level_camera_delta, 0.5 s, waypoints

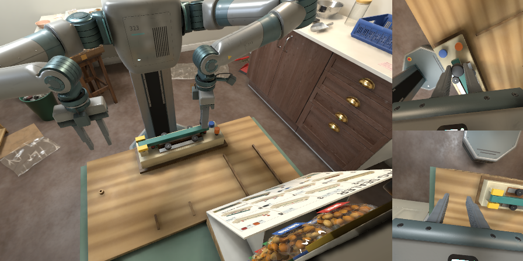R -323 515 419, 0 100 0, 93 0 36, 46. L 32 548 554, 0 100 -1, 8 -1 -100, 31. Base. Camera 688, 0 73 68, 100 0 0

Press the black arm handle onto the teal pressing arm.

R501501498500500500500 L501501500501500500469
